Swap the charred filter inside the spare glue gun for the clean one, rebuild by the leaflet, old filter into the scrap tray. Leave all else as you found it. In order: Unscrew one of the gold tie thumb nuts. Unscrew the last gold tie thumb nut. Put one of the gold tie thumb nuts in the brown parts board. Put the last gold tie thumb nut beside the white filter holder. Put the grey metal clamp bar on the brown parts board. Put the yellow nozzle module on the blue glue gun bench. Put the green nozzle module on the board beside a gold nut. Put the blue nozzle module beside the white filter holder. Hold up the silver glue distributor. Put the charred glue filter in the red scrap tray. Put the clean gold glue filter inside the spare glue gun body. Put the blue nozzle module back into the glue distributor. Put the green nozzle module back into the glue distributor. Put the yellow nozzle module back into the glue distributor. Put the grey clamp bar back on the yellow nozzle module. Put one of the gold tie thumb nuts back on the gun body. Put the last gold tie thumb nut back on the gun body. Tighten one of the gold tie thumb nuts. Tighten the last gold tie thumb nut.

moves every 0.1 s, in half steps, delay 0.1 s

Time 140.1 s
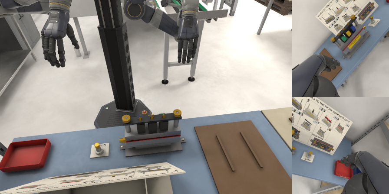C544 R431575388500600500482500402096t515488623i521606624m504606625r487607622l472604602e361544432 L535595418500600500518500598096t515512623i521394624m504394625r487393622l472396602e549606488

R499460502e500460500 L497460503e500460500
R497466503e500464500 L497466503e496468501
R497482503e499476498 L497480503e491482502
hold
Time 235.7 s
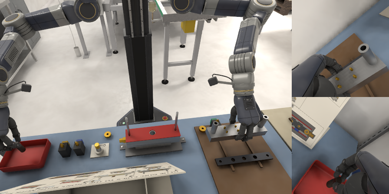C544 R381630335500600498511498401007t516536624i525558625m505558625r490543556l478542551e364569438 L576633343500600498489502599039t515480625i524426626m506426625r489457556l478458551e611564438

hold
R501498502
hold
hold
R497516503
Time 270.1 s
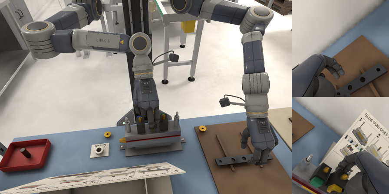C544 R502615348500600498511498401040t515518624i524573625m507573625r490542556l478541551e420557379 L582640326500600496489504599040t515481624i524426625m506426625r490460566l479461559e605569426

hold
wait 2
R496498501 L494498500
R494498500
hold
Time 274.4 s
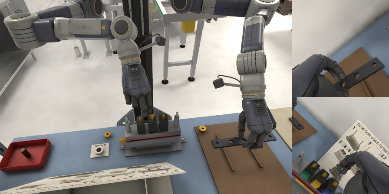C544 R494603349501600499529499404049t515515624i523579625m506579625r490540566l479539559e408551383 L573621328501600496489504599020t515471624i523436625m506436625r491460560l479460554e606559426

R442500513500462500500t500504500i500495500m500496500 L439414517
R442500513502462501500i500496500m500496500 L430422520
R444500514502462501500t500505499i500497499m500497499 L415446524r499499499l500499499
R445502512500462500500t501514497i500493499m500492498r500500498l500501498 L402472525e471474463
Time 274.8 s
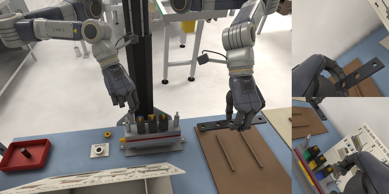C544 R481603351500600499555499417041t515518624i523574625m506575625r490540566l479539559e391554393 L558603332501600496489505599020t515471624i523436625m506436625r491459557l479459552e604548424

R449510511500462500500t500504500i500498500m500498500r500500501l500501500 L398488526e464478457
R451520512500464500500t500497501i500502501m500502501r500500501l500500501 L397494528r500499499l500499499e461490454
R447546510500466500500 L398496530e452492449
R445570512500468500500 L398496530e446494448
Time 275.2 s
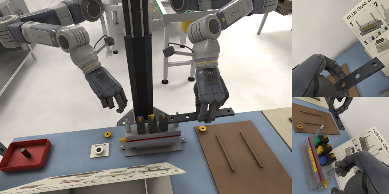C544 R470606353501600499576499435035t515523624i523573625m506573625r490540566l479539560e380559404 L535601338500600496489504599020t515471624i523436625m506436625r490458556l478458551e597544415

R449588513499470502500 L396496530e441494449
R456594511499472502500 L397496528e433494449
R462596510500472500500 L399500528e430496452
R466592509500474500500 L408506527e427506455
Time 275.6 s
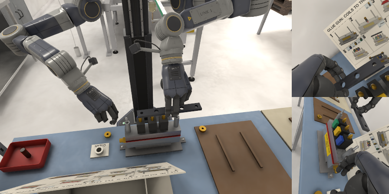C544 R459626355501600500589499454039t515520624i523574626m506574625r490540566l479539560e375572414 L512601343501600496489504599020t515471624i523436625m506436625r490458556l478458551e584542404

R479574507499484502500 L441522519e448516469
R491554504 L476536510e477518485
R499528504 L498526506
hold
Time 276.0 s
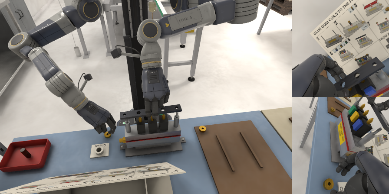C544 R455642356500600500593500463039t515520624i523574626m506574625r490540566l479539560e375582418 L501607346501600496489504599020t515471624i523436625m506436625r490458556l478458551e574545397

R503498503
hold
L499498502
hold
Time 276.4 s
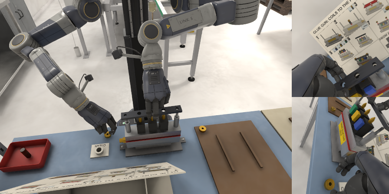C544 R455642356500600500593500463039t515520624i523574626m506574625r490540566l479539560e375582418 L501607347501600496489504599020t515471624i523436625m506436625r490458556l478458551e574545397

R503498503
hold
R503498503
hold
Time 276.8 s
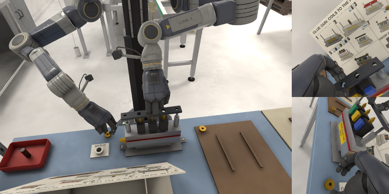C544 R455642356500600500593500462039t515520624i523574626m506574625r490540566l479539560e375582418 L501607346501600496489504599020t515471624i523436625m506436625r490458556l478458551e574545397

L501496502
hold
L504498501499500502500
L506502500500500506500
L506502502500502508500
hold
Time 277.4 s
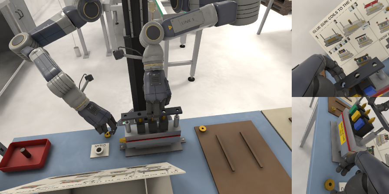C544 R455642356500600500593500462039t515520624i523574626m506574625r490540566l479539560e376582418 L502608346498600496489504599020t515471624i523436625m506436625r490458556l478458551e575546398

L503500503
L502504501
L501506502
L501506502
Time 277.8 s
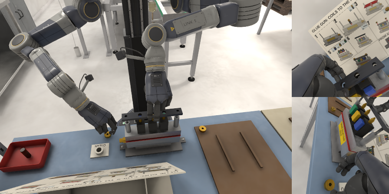C544 R455642356500600500593500462039t515520624i523574626m506574625r490540566l479539560e376582418 L502609346496600496490504599020t515471624i523436625m506436625r490458556l478458551e576547398

L501506502
hold
hold
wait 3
L505496504
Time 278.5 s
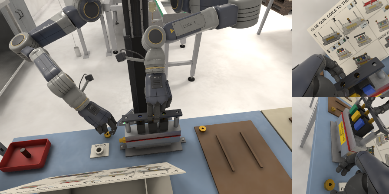C544 R455642356500600500593500462039t515520624i523574626m506574625r490540566l479539560e376582418 L502610346497600496490504599020t515471624i523436625m506436625r490458556l478458551e576548398

hold
Lt501476492m499510497r500499500
hold
hold
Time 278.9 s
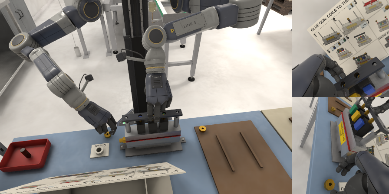C544 R455642356500600500593500462039t515520624i523574626m506574625r490540566l479539560e376582418 L502610346496600496490504599020t515471624i523436625m506436625r490457556l478458551e577548398

L504506501
L503514503
L503516503
L504512501
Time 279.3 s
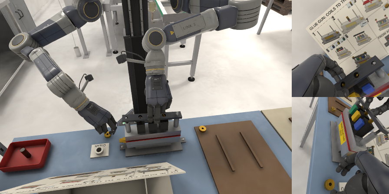C544 R455642356500600500593500462039t515520624i523574626m506574625r490540566l479539560e376582418 L502612346497600496490504599020t515471624i523436625m506436626r490457556l478458551e576549398

L504508499
L505504497
L505500504e498498499
L504500509e498496499
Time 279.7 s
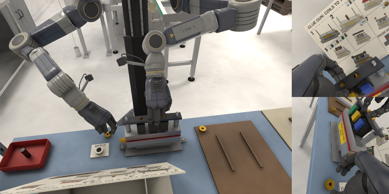C544 R455642356500600500593500462039t515520624i523574626m506574625r490540566l479539560e376582418 L502614346496600496490504599020t515472624i523436625m506436625r490457556l478458551e576551398

L503502503e500498500
L505504495t501482494i499510497m500507497e500502500
L504502499t500494498i500503499m500502499
L505502504t500501500i500499500m500499501
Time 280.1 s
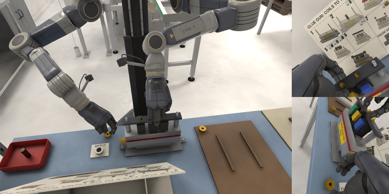C544 R455642357500600500593500463039t515520624i523574626m506574625r490540566l479539560e376582418 L502614346496600496490504599021t515472624i523437625m506437625r490457556l478458551e576550398

Lt500501500i500497500m500497501
Lt500502500i500496500m500496501
L503502505t500503500i500495500m500494501
Lt500507500i500492500m500489500r500502503l501502502
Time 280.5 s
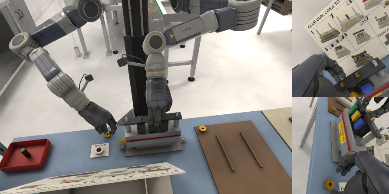C544 R455642356500600500593500462039t515520624i523574626m506574625r490540566l479539560e376582418 L502615346497600496490504599027t515475624i523433625m506434626r490457556l478458551e576550398

Lt500507500m500493500r500501503l500501503
Lt500504500r500502507l501502506
Lt500501500r500500504l500501503
Lt500499500r500500504
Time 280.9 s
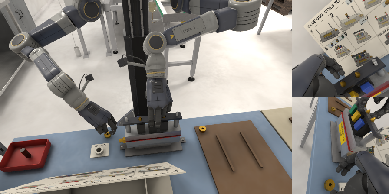C544 R455642356500600500593500463039t515520624i523574626m506574625r490540566l479539560e376582418 L502615346497600496490504599041t515482624i523426625m506426626r490459561l479460555e576550398

Lr500500502l500500502
hold
Lr500500502
Lr500500502l500500502
L501484502
L501456502r500501501
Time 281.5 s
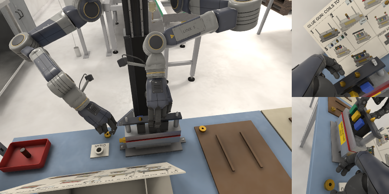C544 R455642356500600500593500462039t515520624i523574626m506574625r490540566l479539560e376582418 L502614346497600496490504599040t515481624i523426625m506426626r490459565l478460559e576550398

L519442507l501501501
L552446516502500499500e543466531
L580464524e562472546
L596484526502500499500e577484560
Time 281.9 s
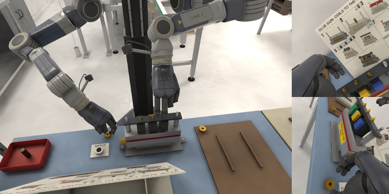C544 R455642356500600500593500463039t515520624i523574626m506574625r490540566l479539560e376582418 L510603348497600497490503599040t515481624i523426625m506426626r490460566l479461560e581545402

L600502527502498499500e575496566
L598516527e568508568
L591536525502500499500e557518563
L579560522503500497500e549532555
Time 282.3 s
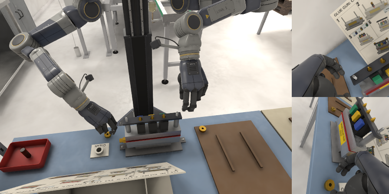C544 R455642356500600500593500462039t515520624i523574626m506574625r490540566l479539560e376583418 L532605354498600498489502599040t515481624i523426625m506426626r490460566l479461560e598543416

L568576519e534538542
L558584516e531542540
L554586515e523548535
Re501502498 L554588515501500498500e518550532
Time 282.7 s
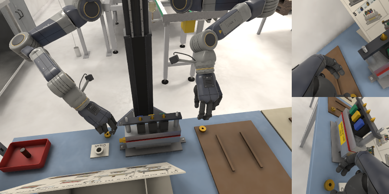C544 R455642356500600500593500462039t515520624i523574626m506574625r490540566l479539560e376582418 L546622357499600499489501599040t515481624i523426625m506426626r490460566l479461560e607551427

L542578514e510546524
L523562508e503540511
L507540504
L501516502
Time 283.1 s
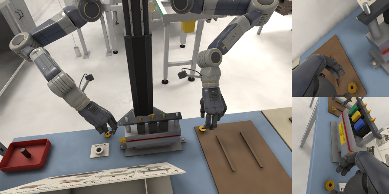C544 R456642356500600500593500462039t515520624i523574626m506574625r490540566l479539560e376583418 L554639359500600500489500599040t515481624i523426625m506426626r490460566l479461560e610561433

hold
hold
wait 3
L500498500
hold
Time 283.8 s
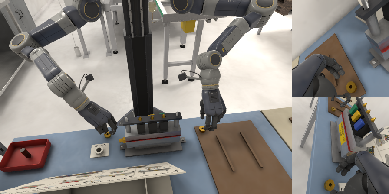C544 R455642356500600500593500462039t515520624i523574626m506574625r490540566l479539560e376582418 L554640359500600499489501599040t515481624i523426625m506426626r490460566l479461560e610563433

hold
hold
R499516502 L499516504502498501500
R497532503 L497532503
R499536504501498498500 L497538503
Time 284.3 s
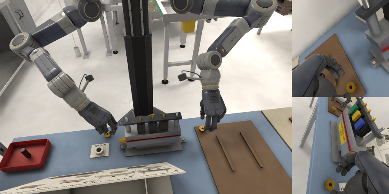C544 R455643356500600500593500463039t515520624i523574626m506574625r490540566l479539560e376583418 L554641359500600500489500599040t515481624i523426625m506426626r490460566l479461560e609564433

R499532502t500505500i500495500m500496500 L499534502t500496500i500504500m500505500
R499526502500500500500t500506500i500494500m500495500e506510500 L499526504t500495500i500505500m500506500
R499518502i500494500m500495500e505504497 L499518504t500495500i500505500m500506500
R501510502t500505500i500494500m500495500e502502499 L499510502t500496500i500505500m500506500
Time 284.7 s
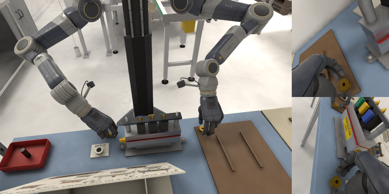C544 R455650356500600500593500463032t515523624i523570626m506571625r490540566l479539560e377587419 L553648359500600501488499599034t515478624i523429625m506429626r490460566l479461560e608569433

R501504502t500504500i500494500m500495500 Lt500496500i500505500m500506500
Rt500504500i500494500m500495500 L499500502t500496500i500505500m500506500
R499500502t499500500i500494500m500495500 Lt500496500i500505500m500506499
Rt500504499i500497499m500498499 Lt499500500i500505500m500501499
